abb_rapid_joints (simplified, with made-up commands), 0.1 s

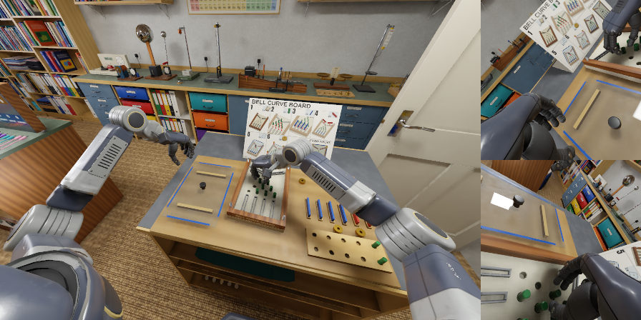R joints 15 71 -72 69 67 -60 -8, 593 35 60, 6 -1 -100, 56 83 2, 24, tips 15 27 124, 24 67 126, 7 66 125, -10 40 65, -21 39 58. L joints 62 72 -58 85 74 -82 -12, 551 334 151, 0 0 -100, -91 42 0, 39, tips 15 -20 124, 21 -74 125, 4 -74 125, -12 -74 122, -28 -76 109. Torso joints 553. Base. Camera 117 19 563, 74 16 -65, 21 -98 0
T_ROB_R: MoveAbsJ [15.0,71.2,-72.1,69.3,67.4,-60.5,-7.7], v10, fine, tool0;
T_ROB_R: g_MoveTo 24.4;
T_ROB_R: Set_thumb [15.1,27.2,124.0];
T_ROB_R: Set_index [24.0,66.8,125.6];
T_ROB_R: Set_middle [6.5,66.4,125.3];
T_ROB_R: Set_ring [-10.1,40.1,64.6];
T_ROB_R: Set_little [-21.4,38.8,57.8];
T_ROB_L: MoveAbsJ [61.6,72.3,-58.3,84.7,74.4,-81.7,-11.6], v10, fine, tool0;
T_ROB_L: g_MoveTo 39.3;
T_ROB_L: Set_thumb [15.3,-19.7,124.1];
T_ROB_L: Set_index [20.9,-73.8,125.1];
T_ROB_L: Set_middle [4.1,-74.2,125.0];
T_ROB_L: Set_ring [-12.4,-74.3,121.7];
T_ROB_L: Set_little [-27.5,-76.2,109.3];
Set_torso [553.0];
Set_base [0.0,0.0,0.0];

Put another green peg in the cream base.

T_ROB_R: MoveAbsJ [17.0,73.6,-72.1,71.8,69.4,-62.4,-6.8], v150, fine, tool0;
T_ROB_R: g_MoveTo 24.9;
T_ROB_R: Set_thumb [15.2,27.2,124.0];
T_ROB_R: Set_index [23.3,66.7,125.6];
T_ROB_R: Set_middle [6.5,66.3,125.3];
T_ROB_R: Set_ring [-10.1,40.0,64.9];
T_ROB_R: Set_little [-21.0,38.6,58.5];
T_ROB_L: MoveAbsJ [61.6,72.4,-58.3,84.8,74.5,-81.8,-11.5], v10, fine, tool0;
T_ROB_L: g_MoveTo 39.5;
T_ROB_L: Set_thumb [14.8,-19.4,123.6];
T_ROB_L: Set_index [20.9,-74.0,125.1];
T_ROB_L: Set_middle [4.1,-74.0,125.4];
T_ROB_L: Set_ring [-12.4,-74.1,121.7];
T_ROB_L: Set_little [-27.5,-76.8,109.3];
Set_base [-0.1,-0.1,0.0];
